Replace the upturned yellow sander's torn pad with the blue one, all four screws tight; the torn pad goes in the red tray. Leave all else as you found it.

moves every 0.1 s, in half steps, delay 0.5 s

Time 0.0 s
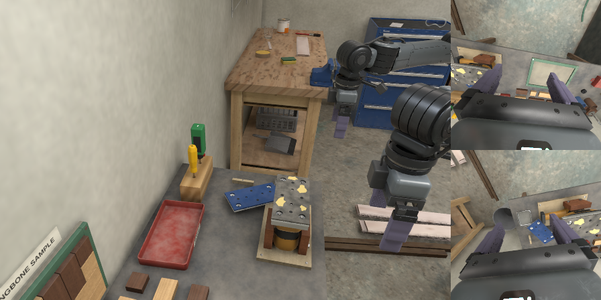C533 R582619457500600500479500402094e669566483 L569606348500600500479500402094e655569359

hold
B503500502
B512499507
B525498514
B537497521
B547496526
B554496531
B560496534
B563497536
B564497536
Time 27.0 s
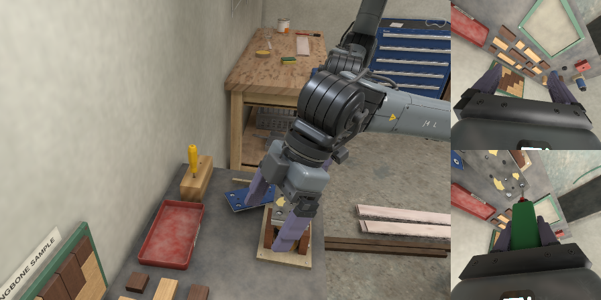C533 R545608390477592469580500440046e596569488 L515598340465593487535500406094e615571374

hold
hold
hold
R503522504
hold
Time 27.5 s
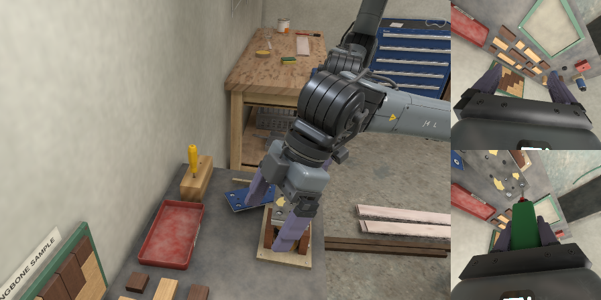C533 R545608390477592469580500440046e596569488 L515598340465593487535500406094e615571374

hold
R503522506
hold
hold
R502520505
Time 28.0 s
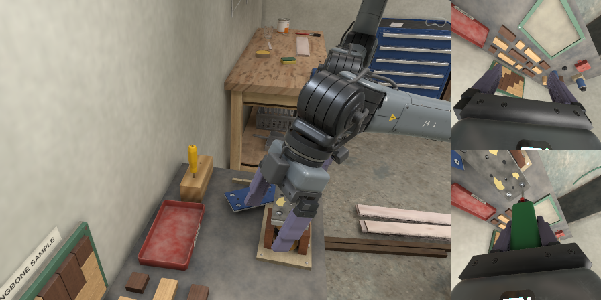C533 R545608389477593470580500440046e596569487 L515598340465593487535500406094e615571374

R503520504
R502514501
R498506499
hold
R500504500
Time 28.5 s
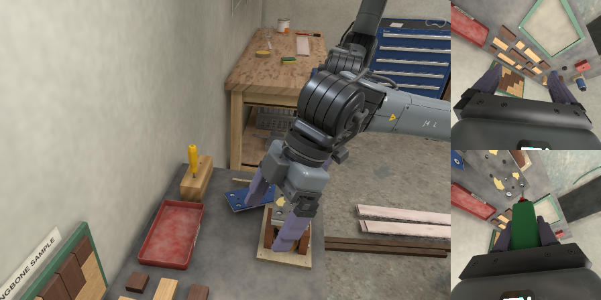C533 R545608389477592470580500440046e596569487 L515598340465593487535500406094e615571374

hold
hold
hold
hold
hold
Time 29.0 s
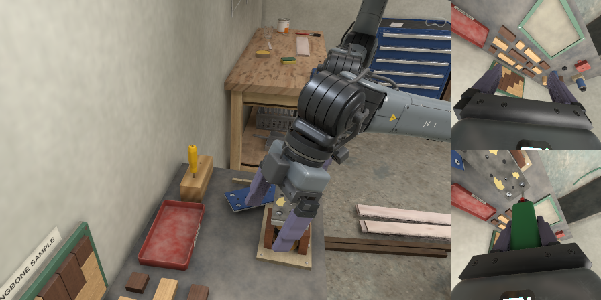C533 R545608389477593470580500440046e596569486 L515598340465593487535500406094e615571373

hold
R500492500
R497480501
R485474503
R469480507
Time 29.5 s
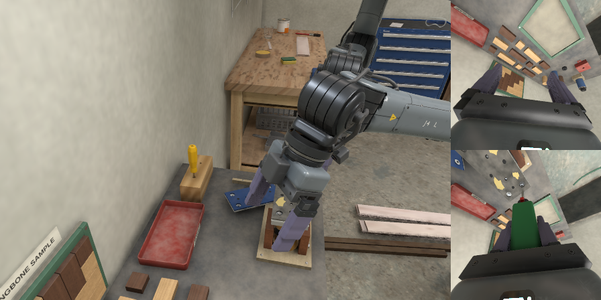C533 R545608389477593470580500440046e596568486 L515598340465593487535500406094e615571373

R454488510
R447492511
R452494509
R465494506
hold
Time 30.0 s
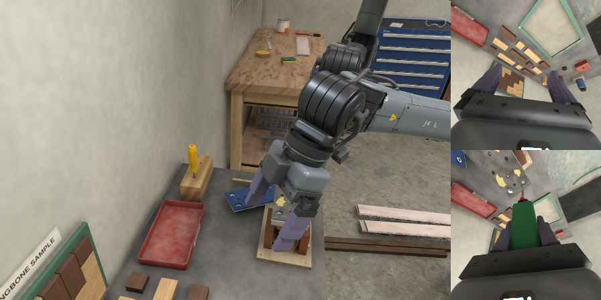C533 R542604390477593470580500440046e596568485 L515598340465593488535500406094e615571373

R495498502
hold
hold
hold
hold
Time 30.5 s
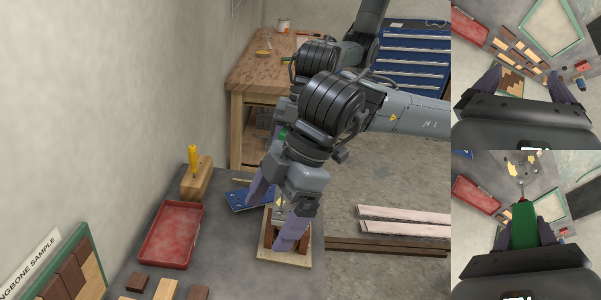C533 R531603392477593470580500440046e594567482 L515598340465593487535500406094e615571374

hold
R500512500e493500505
R500526500
R499528502
R502520501
R504516502
R504512505
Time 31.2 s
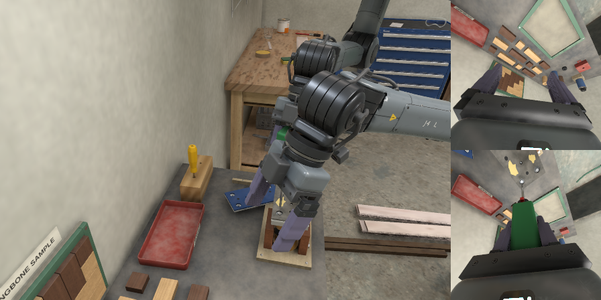C533 R531604392477593470580500440046e593567482 L515598340465593487535500406094e615571374

R507518508
R509522509
R509524509
hold
hold
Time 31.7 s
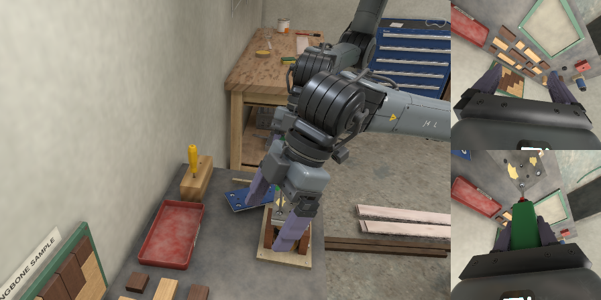C533 R531609392477593470580500440046e593567483 L515598340465593487535500406094e615571373

R505524507
hold
hold
hold
hold
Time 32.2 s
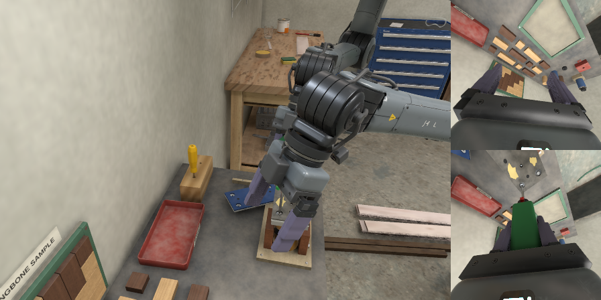C533 R532609393476592469580500440046e594568485 L515598340465593487535500406094e615571374

hold
hold
R505526507
hold
R506526505
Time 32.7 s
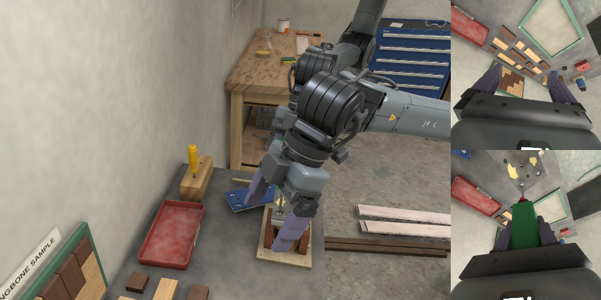C533 R532608393476592469580500440046e594568485 L515598340465593487535500406094e615571374

R506526505
hold
R505526507
hold
R504526505
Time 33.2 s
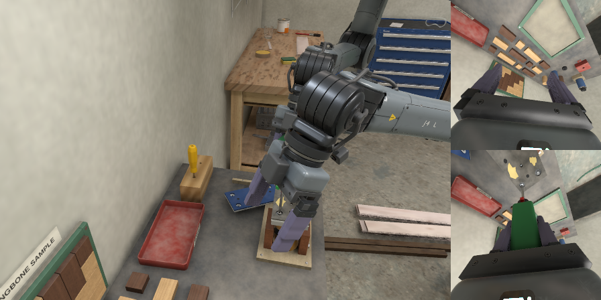C533 R532608393476592469580500440046e594568485 L515598340465593487535500406094e615571374

R504526505
hold
hold
R506526505
hold
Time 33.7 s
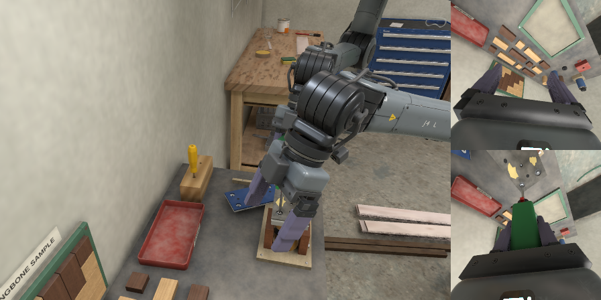C533 R532608393477592469580500440046e594568485 L515598340465593487535500406094e615571374

R504524505
hold
hold
hold
hold
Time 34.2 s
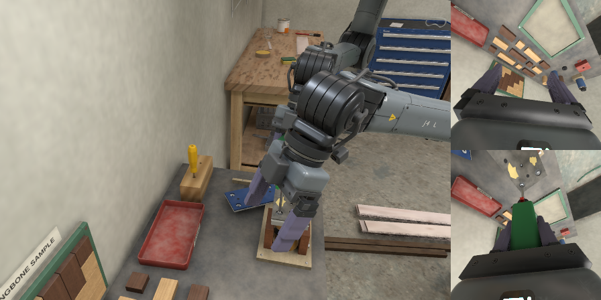C533 R532608392476592469580500440046e593568484 L515598340465593487535500406094e615571374

R504522505
hold
hold
R504520505
R502514501
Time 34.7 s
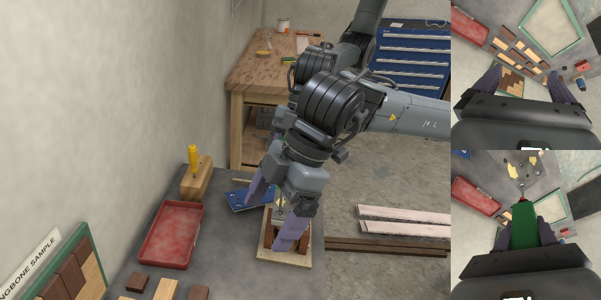C533 R531608392477592469580500440046e593568484 L515598340465593487535500406094e615571374

R498506499
hold
hold
hold
hold
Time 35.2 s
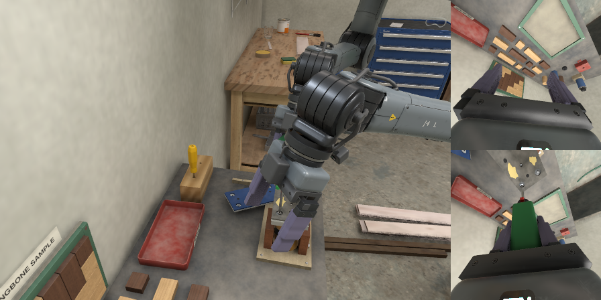C533 R532608392477592470580500440046e593567484 L515598340465593487535500406094e615571373

hold
hold
hold
hold
Re489498503
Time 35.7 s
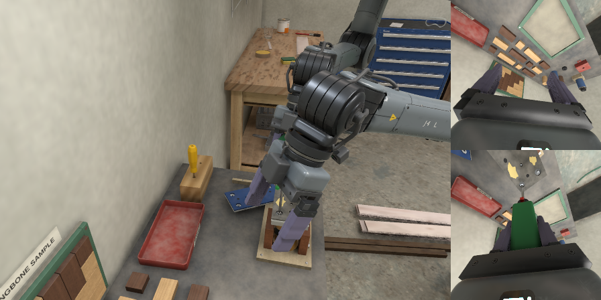C533 R531608392477593470580500440046e593567483 L515598340465593487535500406094e615571373

hold
R500498500e489498503
R502484501
R500470500
R501466498
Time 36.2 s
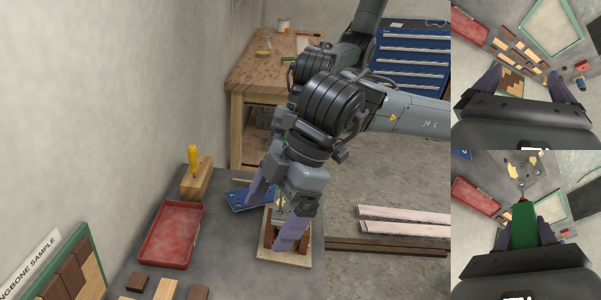C533 R531608392477593470580500440046e593567483 L515598340465593487535500406094e615571373

R498476499
R499488502
R500496500
hold
hold
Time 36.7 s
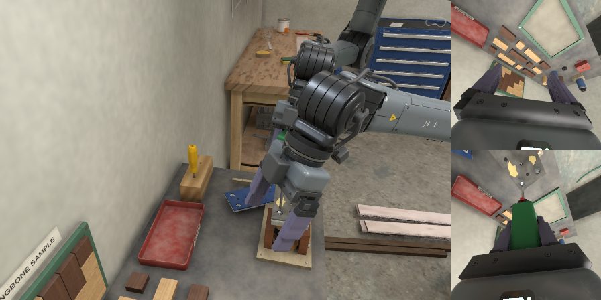C533 R531603392477593470580500440046e592567482 L515598340465593487535500406094e615571373

R486490513496504503500
R471480530494508508500
R454472548492512511500
R444464559488516514500
R439460565485518515500
R438460567485520515500
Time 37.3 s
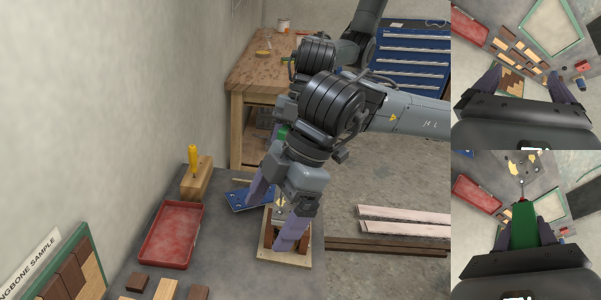C533 R531602392477593470580500440046e592567482 L515598340465593487535500406094e615571373

R438460567486520518500
R437458569486518518500
R437456569486518518500
R439458565485518515500
R439460565487518516500
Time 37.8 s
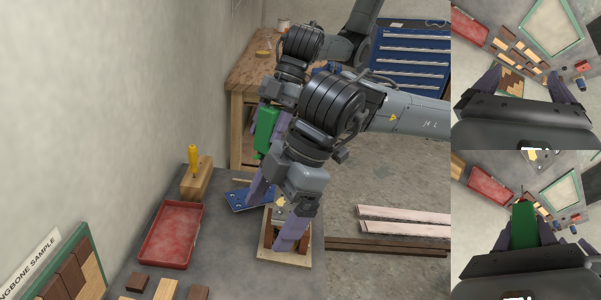C533 R517593407462585465570502429046e592569495 L515598340465593488535500406094e615571374

R444464559488518514500
R457470547492514511500
R472480533494508508500e493494526
R485490515495504504500e495496518
R495496504e499498506
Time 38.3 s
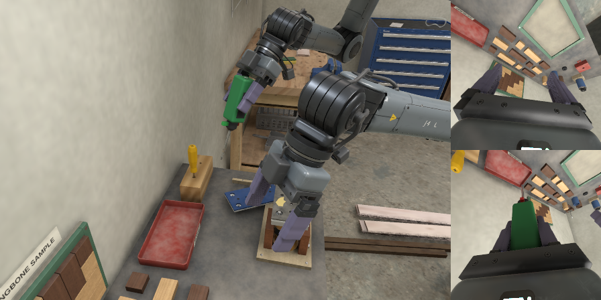C533 R500582425443573462556501417046e591568509 L515598340465593488535500406094e615571374

Re502500501
hold
B500500499
B500501494
B500504484
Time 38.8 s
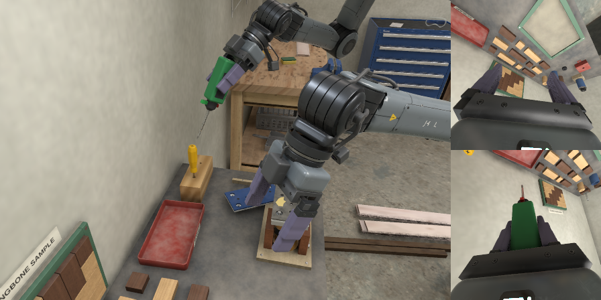C533 R491576435434566463549500413046e589567514 L515598340465593488535500406094e615571374

B500507472
B501509461
B501511452
B502513443
B502515435
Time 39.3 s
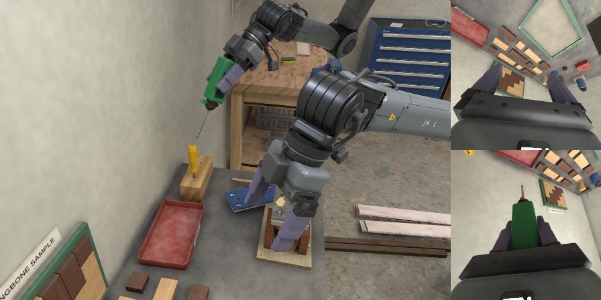C533 R492576436434566464548500412046e591567514 L514598341465593488533500406094e613571373

B502516430
B502517426
B503518423
L500500500 B503518423
B502518424
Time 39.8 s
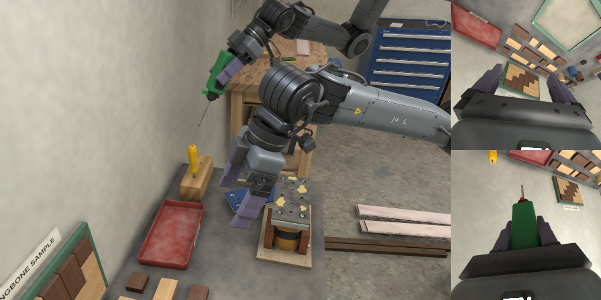C533 R492577454429566476531500405046e605567513 L498598356464593494516500401094e600571371

B502517428
B502515432
B502514439
B502512446
B501510456
